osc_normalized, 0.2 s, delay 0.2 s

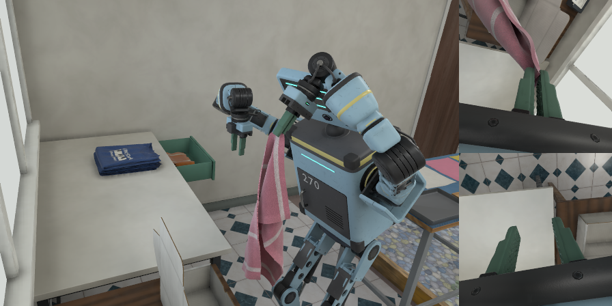R 353 -223 1205, 0 1 -100, 0 100 1, 42. L 458 124 1414, 53 -9 -84, 85 15 51, 5. Base. Camera 1103 853 1769, -51 -76 -40, -85 53 6

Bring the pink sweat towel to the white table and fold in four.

[0.000, 0.000, 0.000, 0.000, 0.000, 0.000, 0.24, 0.000, 0.000, 0.000, 0.000, 0.000, 0.000, 0.87, -0.016, -0.193, -0.012]
